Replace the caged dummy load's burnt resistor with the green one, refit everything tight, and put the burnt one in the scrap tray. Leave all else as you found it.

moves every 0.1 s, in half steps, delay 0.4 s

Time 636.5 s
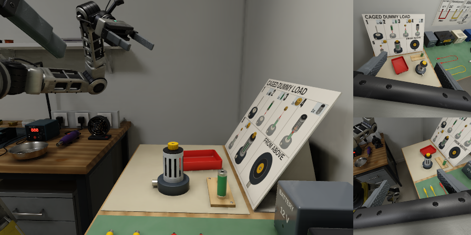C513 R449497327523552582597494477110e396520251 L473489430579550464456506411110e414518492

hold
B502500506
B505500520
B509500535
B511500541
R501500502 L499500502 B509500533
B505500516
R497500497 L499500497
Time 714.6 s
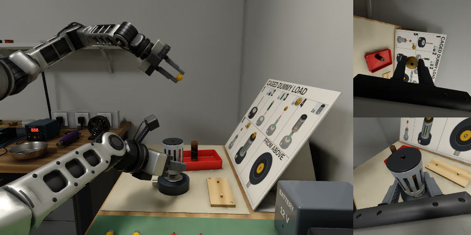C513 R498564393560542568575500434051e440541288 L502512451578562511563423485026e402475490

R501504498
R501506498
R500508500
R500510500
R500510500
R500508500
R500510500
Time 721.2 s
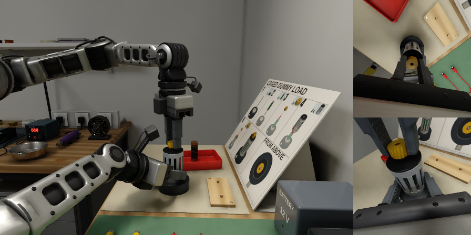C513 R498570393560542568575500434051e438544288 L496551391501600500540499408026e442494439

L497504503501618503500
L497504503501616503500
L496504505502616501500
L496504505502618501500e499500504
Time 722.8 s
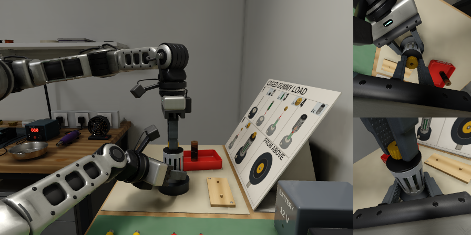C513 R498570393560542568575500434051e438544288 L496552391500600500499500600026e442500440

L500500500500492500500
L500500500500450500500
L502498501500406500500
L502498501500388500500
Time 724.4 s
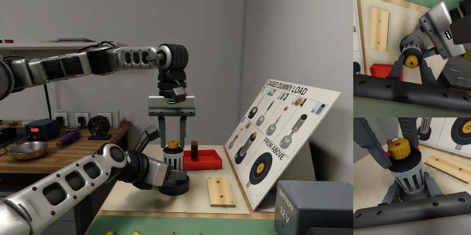C513 R498570393560542568575500434051e438544288 L496552391500600500400500493037e442497440

L500500500500382500500
L500500500500384500500
L500500500500384500500e497484497
L502500501500384500500
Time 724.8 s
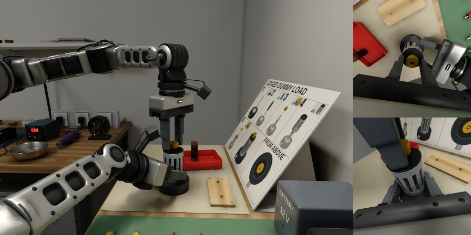C513 R498570393560542568575500434051e438544288 L496552391500600500443500418037e442496439

L500500500500384500500
L500498500500384500500
L500498500500384500500
L501500498500384500500
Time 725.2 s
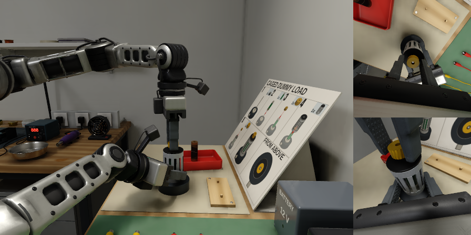C513 R498570393560542568575500434051e438544288 L496552392500600500528500404037e441494439

L500502500500382500500
L500500500500382500500
L502500501500392500463
L500500500500434500500
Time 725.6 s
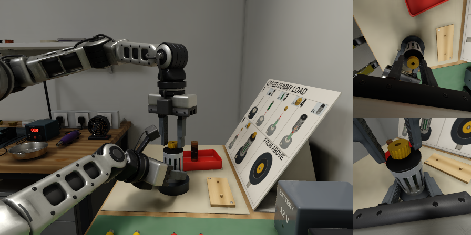C513 R498570393560542568575500434051e438544288 L496551391500600500592500462037e441492438

L500500500499478502500
hold
L498500499500508500500
L498500499500550500500
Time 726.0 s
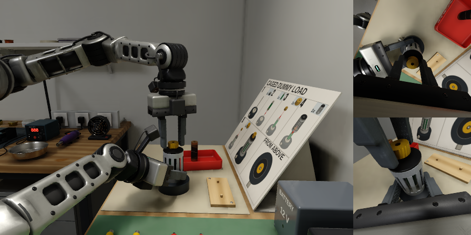C513 R498570393560542568575500434051e438544288 L496552391501600500589499546026e441490437

L498500499500594500500
L498500499500614500500
L498500499500618500500
L498500499500618500500
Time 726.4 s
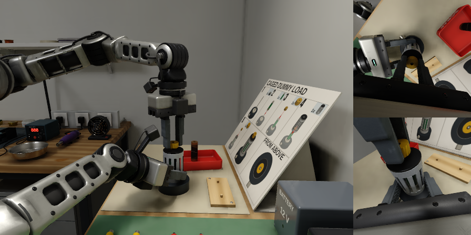C513 R498570393560542568575500434051e438544288 L496552391500600500585500553025e441490437

L498500499502618501500
L497500501502620501500
L496500500500620500500
L496500500500618500500
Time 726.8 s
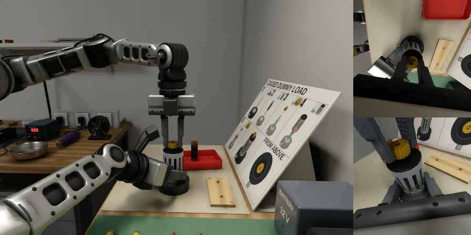C513 R498570393560542568575500434051e438544288 L496552391500600500597500477025e441492438

L496500500502618501500
L497500501501618503500
L497502501501618503500
L497500503502620501500
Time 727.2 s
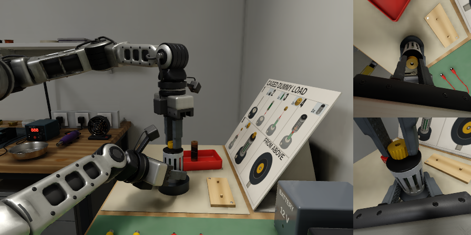C513 R498570393560542568575500434051e438544288 L496552391501600500543499410025e442494439

L497500503502620501500
L497500503502618501500e499500502
L497500503502618501500
L497500503502618501500
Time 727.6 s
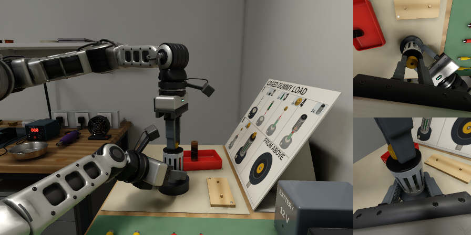C513 R498570393560542568575500434051e438544288 L496552391500600500457500409025e442496439

L499502504502618501500
L499500504500618500500
L499500504500618500500
L499500504500618500500
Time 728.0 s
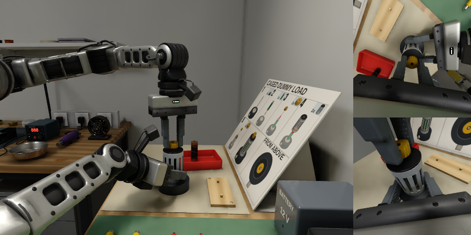C513 R498570393560542568575500434051e438544288 L496552391500600500403500477025e442497439

L499500504500618500500
L499500502500618500500
L499500502500610500500
L499500502500570500500
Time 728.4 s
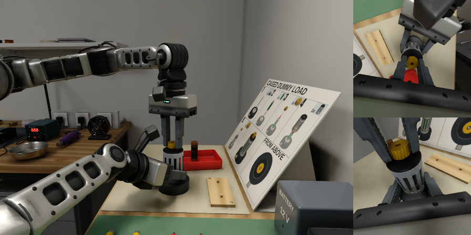C513 R498570393560542568575500434051e438544288 L496552391500600500421500561025e442498440

L499500502500526500500
hold
hold
L499500502500550500500
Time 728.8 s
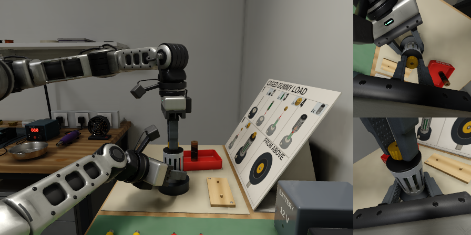C513 R498570393560542568575500434051e438544288 L496552391500600500495500600025e442500440

L499500502500592500500
L499500502500566500500
hold
L500500500500504500500
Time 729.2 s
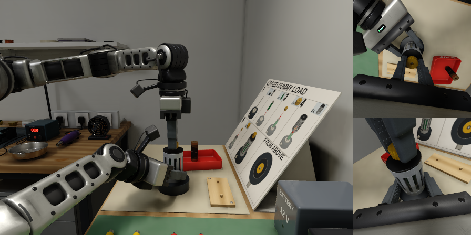C513 R498570393560542568575500434051e438544288 L496552391500600500506500600025e443500440

hold
hold
L500500500500500500514
L499500502500500500512
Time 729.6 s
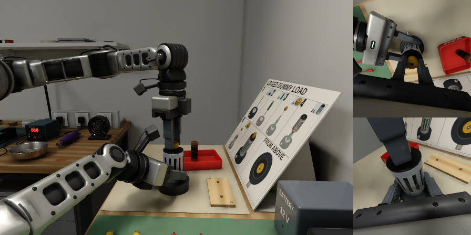C513 R498570393560542568575500434051e438544288 L496552391500600500548500587025e443500440

hold
hold
L501500498500492500500
L501500498500450500500
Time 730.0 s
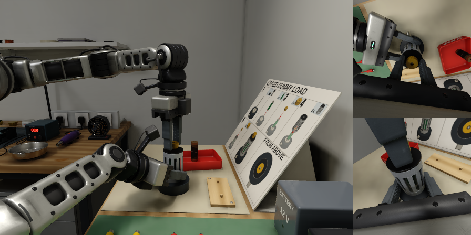C513 R498570393560542568575500434051e438544288 L496552391500600500549500587039e443500440

L500500500500408500500
L500500500500388500500
L500502500500384500500e498490499
L502502501500384500500
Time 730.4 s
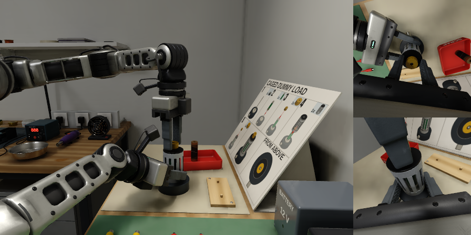C513 R498570393560542568575500434051e438544288 L496552391500600500542500591037e443500440

L502500501498386499500
L500500500498386499500
L500500500500384500500
L500500500500384500500
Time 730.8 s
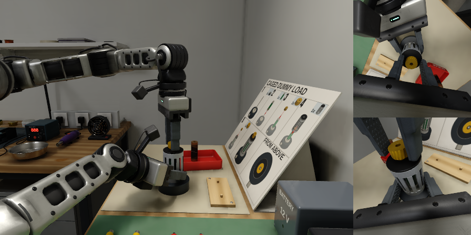C513 R498570393560542568575500434051e438544288 L496552391500600501460499592037e442499440

L500500500500384500500
L500500500500384500500
L500500500500384500500
L500500500500386500500
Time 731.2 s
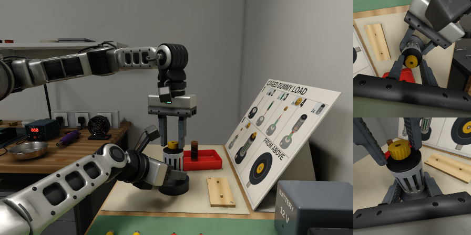C513 R498570393560542568575500434051e438544288 L496552391500600500404500528037e442498440

L500500500500386500500
L500500500500384500500e499488497
L500500500500384500500
L500500500500384500500
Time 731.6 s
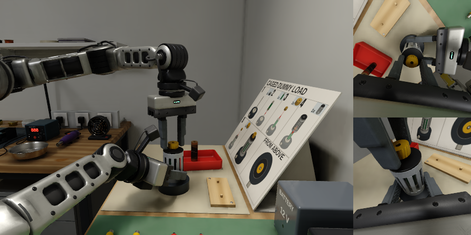C513 R498570393560542568575500434051e438544288 L496552391500600500418500443037e442497440

L501500498500384500500
L503500499500386500500
L502500501500386500500
L500500500500384500500
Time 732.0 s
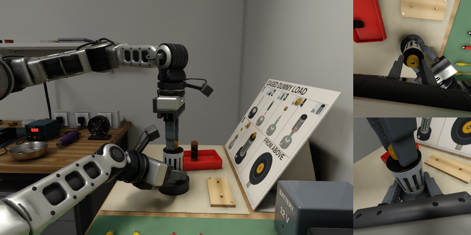C513 R498570393560542568575500434051e438544288 L496552392500600500492500400037e442495439

L500500500500384500500
L500500500500384500500
L500500500500384500500e496484494
L500500500500386500500
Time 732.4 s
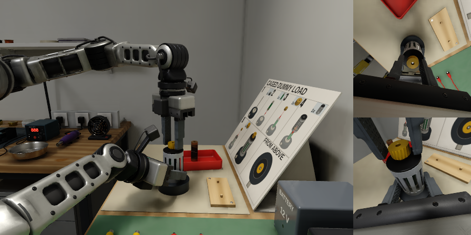C513 R498570393560542568575500434051e438544288 L496552391500600500572500430037e442494439

L500500500500394500463
L500500500500434500500
L498502499500476500500
hold
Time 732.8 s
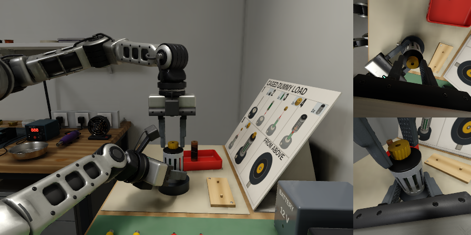C513 R498570393560542568575500434051e438544288 L496552391500600500599500512037e441491438

L498502499500510500500
L498502499500552500500
L498502499500594500500
L498502499500614500500
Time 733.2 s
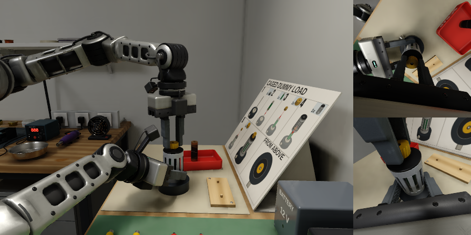C513 R498570393560542568575500434051e438544288 L496552391500600500586500551026e441490437

L498502499502620501500
L498502499502620501500
L498502499500618500500
L496502500499618502500
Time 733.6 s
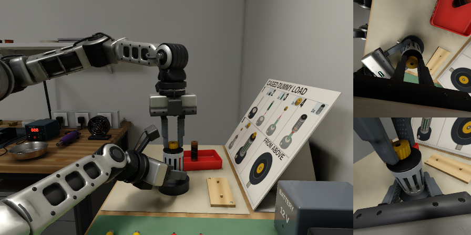C513 R498570393560542568575500434051e438544288 L496552391500600500600500506026e441491438

L496502500499620502500
L496502500502620501500
L496502500502620501500
L496502500501620503500
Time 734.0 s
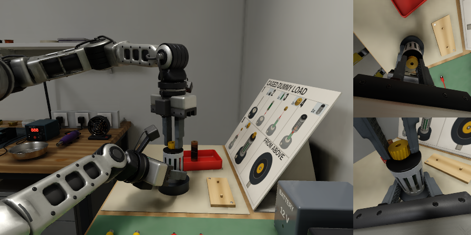C513 R498570393560542568575500434051e438544288 L496552391501600500567500426026e441493439

L497502503501620503500
L497502503502620501500
L497502503502618501500
L497502503502618501500
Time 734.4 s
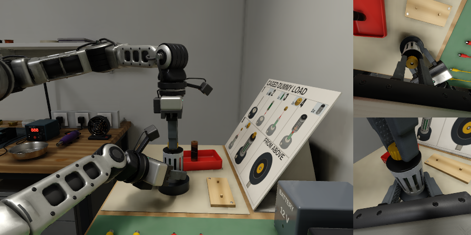C513 R498570393560542568575500434051e438544288 L496552391501600500484500401026e442495439

L497502503502620501500
L497502503502620501500
L499502504502618501500e500500500
L499502504502618501500
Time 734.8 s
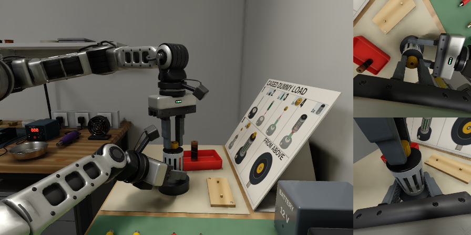C513 R498570393560542568575500434051e438544288 L496552391500600499413500450026e442497439

L499502504501618498500
L499502504501620498500
L499502504500620500500
L499502502500618500500
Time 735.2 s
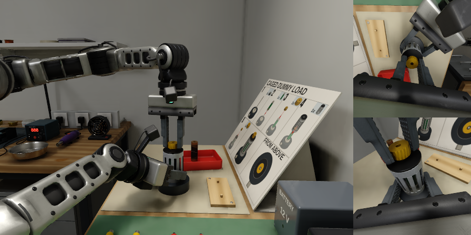C513 R498570393560542568575500434051e438544288 L496552391500600500407500536026e442498439

L499502502500618500500
L499502502500618500500
L499502502500610500514
L499502502500568500511
